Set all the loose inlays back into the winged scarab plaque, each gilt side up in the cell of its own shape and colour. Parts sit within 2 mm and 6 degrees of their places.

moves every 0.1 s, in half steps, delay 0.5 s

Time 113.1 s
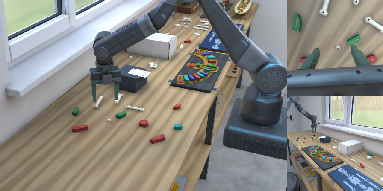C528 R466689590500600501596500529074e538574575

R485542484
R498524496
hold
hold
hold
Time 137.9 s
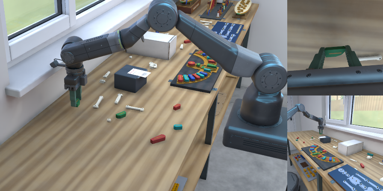C528 R441696604500600500521500598047e522596583

R604490572500536500500
R604490572500540500500
R602490571500540497500
R602490571500540497500
R602492571500542500500
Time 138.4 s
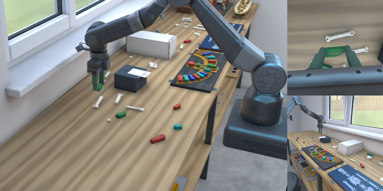C528 R467687623499600500539500592047e539574594

R602494571502542501500
R604498572501540498500
R602500571501540498500
R602500571500540500500
R603502569500542500500
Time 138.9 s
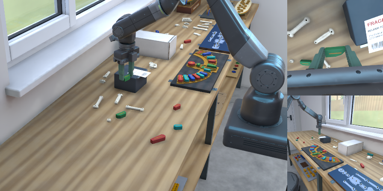C528 R494685643500600500570500571047e553564604

R602502571500542500500
R602504571501540498500
R602506571501540498500
R600506570501540498500
R602506568500540500500
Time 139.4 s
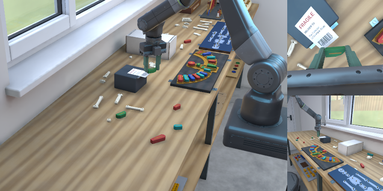C528 R519685661499600500590501543047e564560613

R603506569500540500500
R602506571501536498500
R600506570501532498500
R600506570501526498500
R600510570500522500500
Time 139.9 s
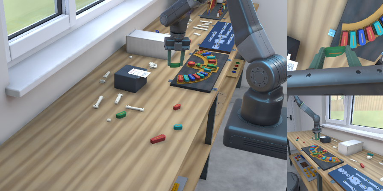C528 R546686680499600500600501506047e575559625

R595520563500516500500
R582532554501510498500
R553538537
R524538518
R508524503
